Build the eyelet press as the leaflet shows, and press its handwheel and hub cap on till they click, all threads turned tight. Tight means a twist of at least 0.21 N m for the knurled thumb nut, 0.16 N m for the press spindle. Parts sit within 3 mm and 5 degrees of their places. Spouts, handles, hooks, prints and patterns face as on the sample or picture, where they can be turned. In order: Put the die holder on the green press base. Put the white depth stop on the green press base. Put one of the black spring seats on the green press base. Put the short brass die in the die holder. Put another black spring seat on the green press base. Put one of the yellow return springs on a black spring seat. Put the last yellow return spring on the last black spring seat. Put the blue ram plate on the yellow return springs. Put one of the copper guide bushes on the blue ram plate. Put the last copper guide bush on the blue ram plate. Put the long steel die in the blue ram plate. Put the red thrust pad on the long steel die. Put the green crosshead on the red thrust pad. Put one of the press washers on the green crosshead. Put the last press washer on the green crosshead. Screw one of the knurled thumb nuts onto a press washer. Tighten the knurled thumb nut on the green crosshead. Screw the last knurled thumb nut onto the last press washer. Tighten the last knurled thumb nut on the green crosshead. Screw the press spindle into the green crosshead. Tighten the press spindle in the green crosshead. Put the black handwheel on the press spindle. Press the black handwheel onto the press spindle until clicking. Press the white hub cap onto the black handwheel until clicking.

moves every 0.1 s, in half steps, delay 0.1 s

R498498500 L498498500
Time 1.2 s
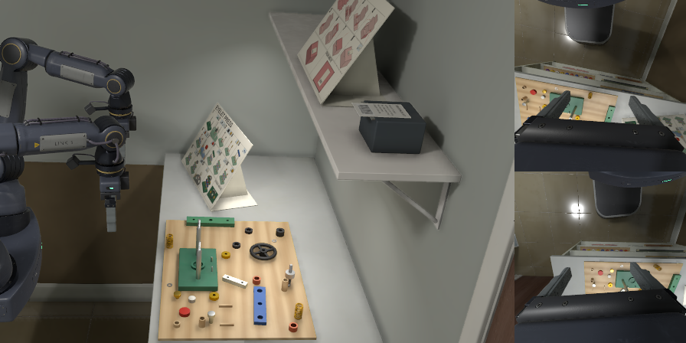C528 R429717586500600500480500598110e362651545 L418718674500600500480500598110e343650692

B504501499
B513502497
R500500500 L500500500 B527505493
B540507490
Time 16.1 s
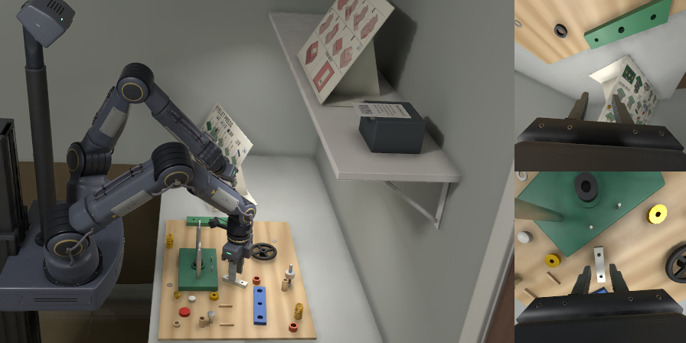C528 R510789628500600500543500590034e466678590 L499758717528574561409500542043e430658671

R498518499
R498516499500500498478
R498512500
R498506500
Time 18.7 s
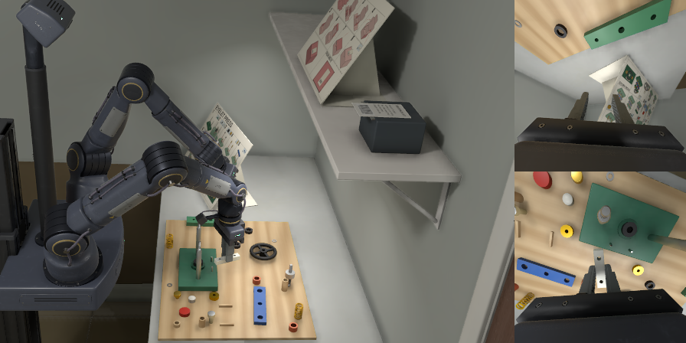C528 R502776634500600500447500585017e462674582 L499758717528574561409500542043e430658671

R475494517500460500500
R477496516500460500500
R477500516500460500500
R479504514500460500500
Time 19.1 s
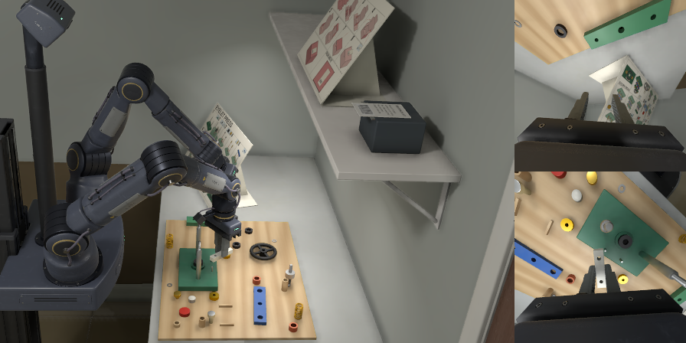C528 R498775637500600500428500569017e462674582 L499758717528574561409500542043e430658671

R480506511500460500500
R480506511500460500500
R484508510500460500500
R486510510500460500500
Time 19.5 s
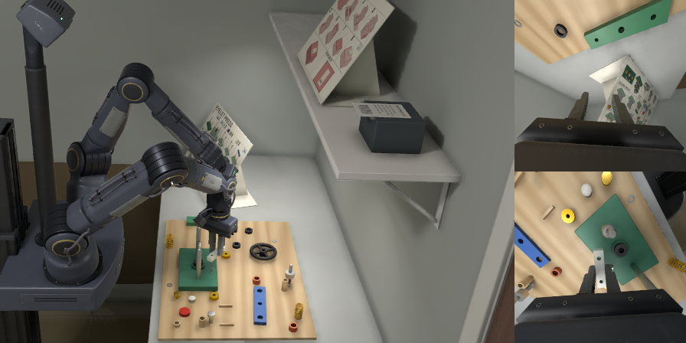C528 R494777640500600500411500546017e463674582 L499758717528574561409500542043e430658671

R489512505500462500500
R491514504500460500500
R493514504500460500500e515520492
R496512501500462500500
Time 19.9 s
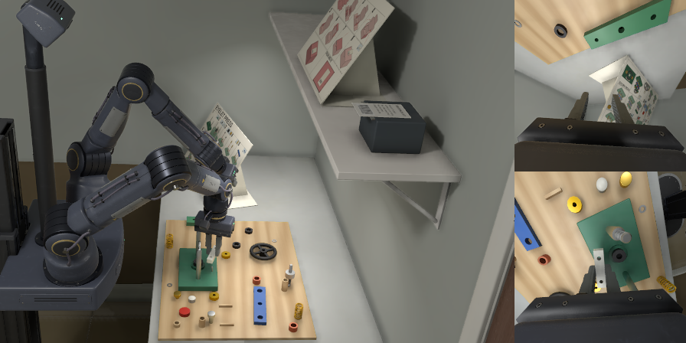C528 R492779641500600500402500518017e464677582 L499758717528574561409500542043e430658671

R496512501500466500500
R498510500500472500500
R498506500500484500500
hold
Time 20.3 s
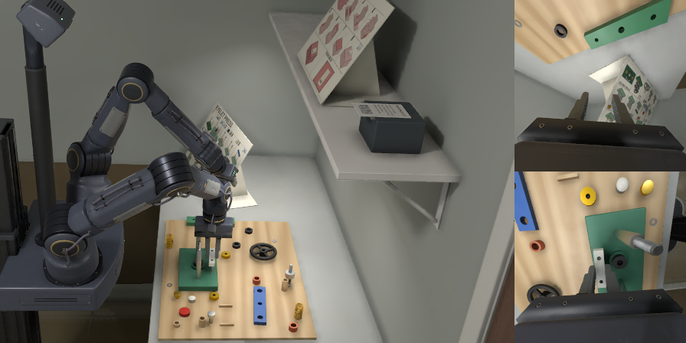C528 R492782641499600500400500494017e467680581 L499758717528574561409500542043e430658671

hold
hold
R498504500500500498500
R498510499
R496516499500498500500
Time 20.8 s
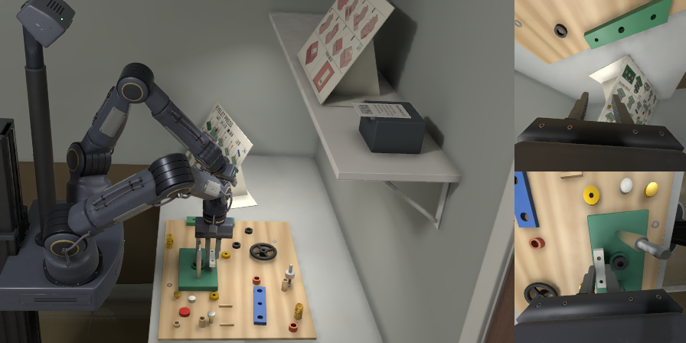C528 R492783641500600500400500491017e467681581 L499758717528574561409500542043e430658671

R498520499
R498524500
R498524500
R498514500
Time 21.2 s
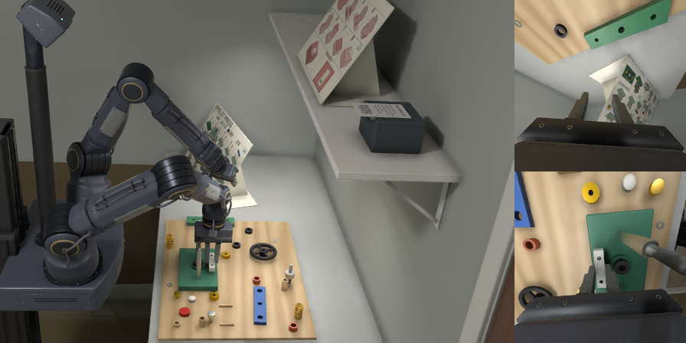C528 R492787641500600500400500491017e468682582 L499758717528574561409500542043e430658671

hold
hold
R498500499500500500510
R498500499500500500508
hold
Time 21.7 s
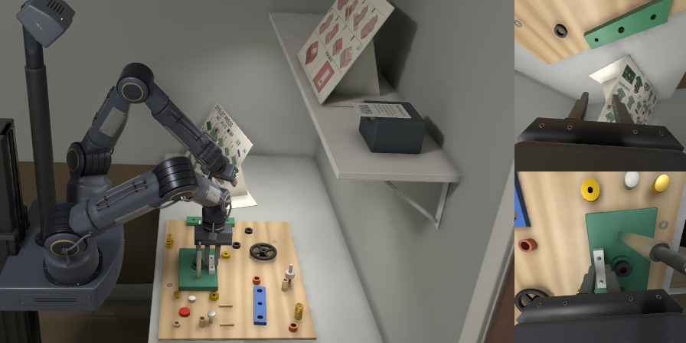C528 R492789641500600500400500490017e469683582 L499758717528574561409500542043e430658671

hold
hold
hold
R498494500
R498484500
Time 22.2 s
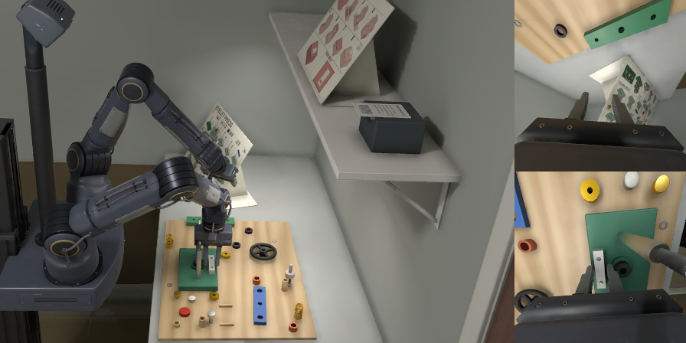C528 R492789641500600500400500490025e469683582 L499758717528574561409500542043e430658671

R508474498502498500500 L499494494
R525464494504494499500 L500488484
R551458481506492500513 L511496470
R572454467508490500500 L531514459
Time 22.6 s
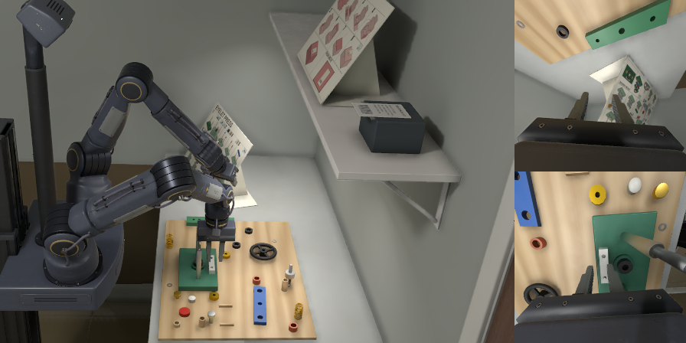C528 R495783640500600502401500488025e468682580 L500757715528574561409500542043e429657671

R580456451509488502500 L549538457
R581458436507488502500 L561558456
R566464419506490500500 L562572459
R547466408506490500500e485508434 L557580465
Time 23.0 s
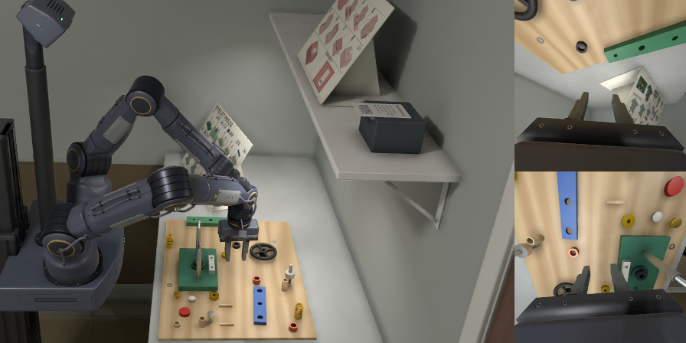C528 R511775629498600507402499480038e467684571 L510766707528574561409500542043e437664665

R525472397506490500500 L546582472
R503480392506488500500 L536582480
R485490399507488502500 L522568488e541558490
R471500408507490502500 L509552496
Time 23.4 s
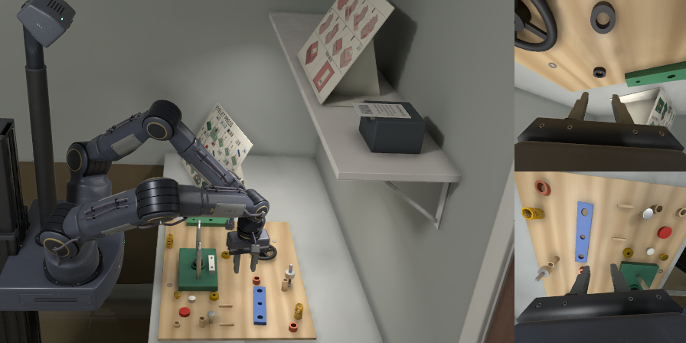C528 R516770608497599512404500472038e462683557 L520783701528574561409500541043e450679659

R469510434507490502500 L502530500
R475518459504492501500 L500514502
R487518483502494501500
R495510495
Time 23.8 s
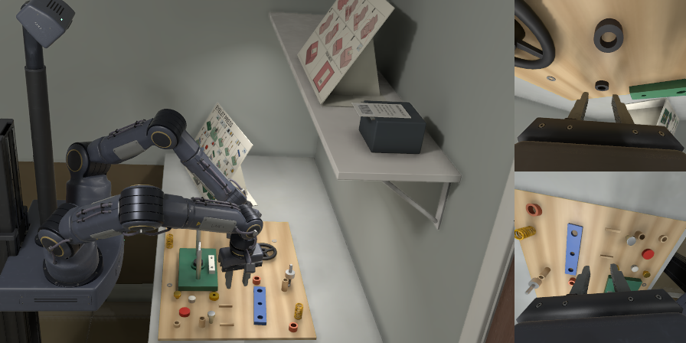C528 R511772596495599516406500466038e454683546 L521789701528574561409500542043e454685658

R498502500
R498498500500500500500
hold
hold
hold
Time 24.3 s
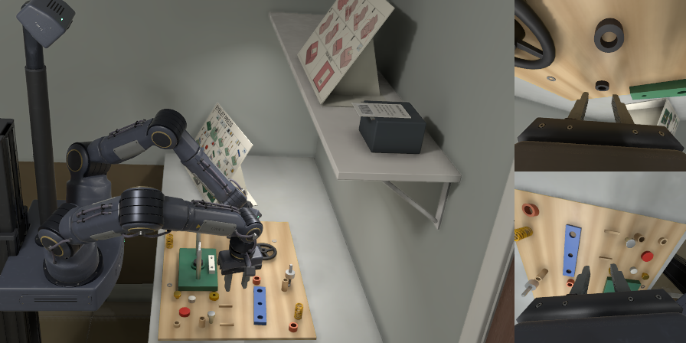C528 R510773595494598516406500466038e455684545 L521789701528574561409500542043e454685658

hold
L497498503
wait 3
L497508503
L495516503
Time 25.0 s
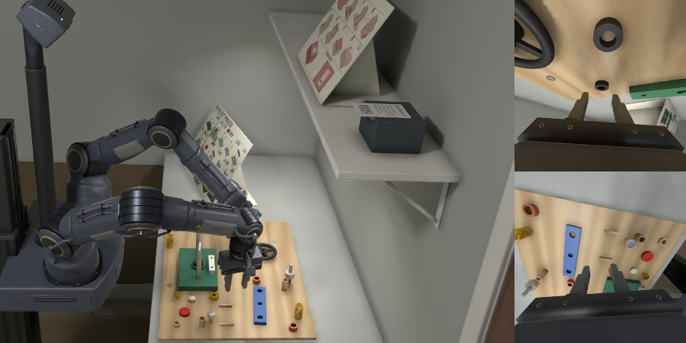C528 R511773595494598516406500466038e455684545 L521789701528574561409500542043e454685658

L495520503
L496518501500500500479
L498514500
hold
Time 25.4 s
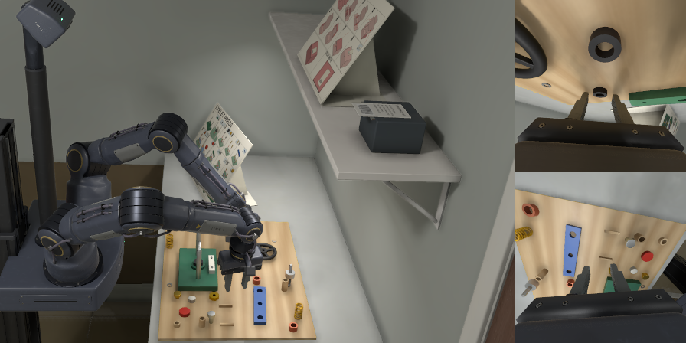C528 R511773595494598516406500466038e455684545 L520793701528574561409500542043e455688657

hold
L498500500
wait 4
L499492502
L498480500
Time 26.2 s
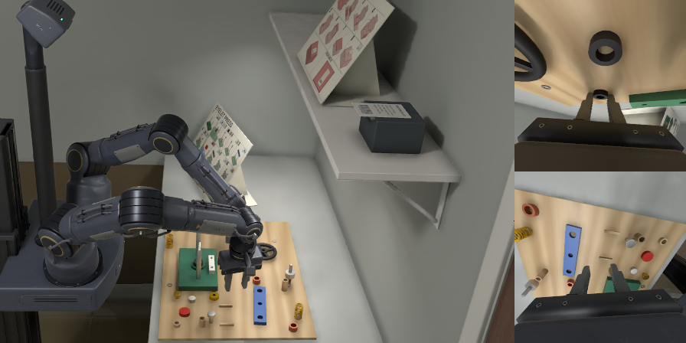C528 R510773595494598516406500466038e455684545 L520793701528574561409500542026e455689656

L491454490
L483434475
L474424453
L464428439
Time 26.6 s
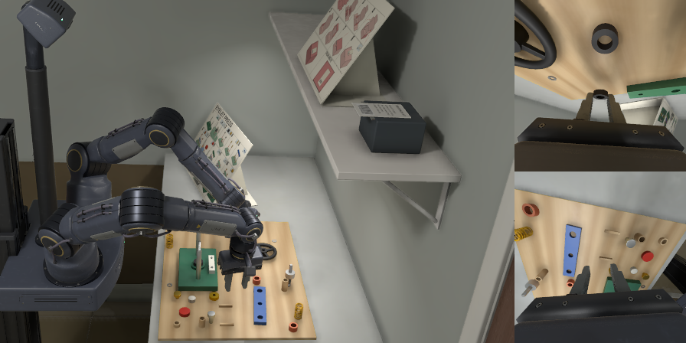C528 R511773595494598516406500466038e455684545 L519785699528574561409500542026e451682657

L458434426
L455440421500504500500
L452446415500510500500
L452452415500516500500e441462488
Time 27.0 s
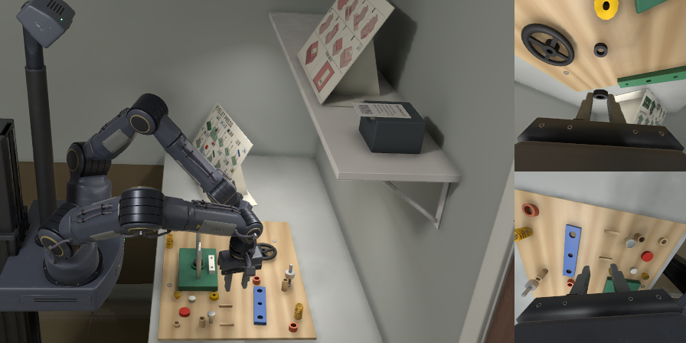C528 R511773595494598516406500466038e455684545 L511772684529574560410500543026e439672653

L451456413500520502500
L453460413500522500500
L453462411500522500500
L450464408500520500500
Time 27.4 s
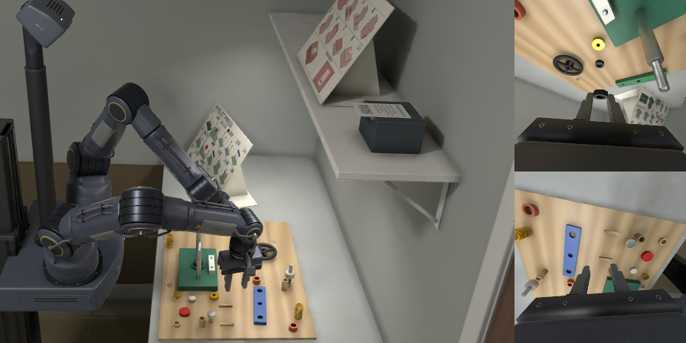C528 R511773595494598516406500466038e455684545 L502763666537574556416500555026e426664650

L450464408500520500500
L450468408500522500500
L452472407500522500500
L454476409500522500500
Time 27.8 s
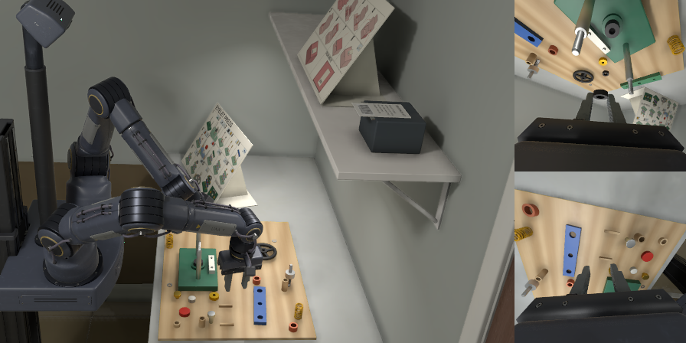C528 R510773595494598516406500466038e455684545 L492755647545574550425500567026e415660648

L461482419500522500500
L468490432500522500500
L483502457500518500500
L497512480498514500500
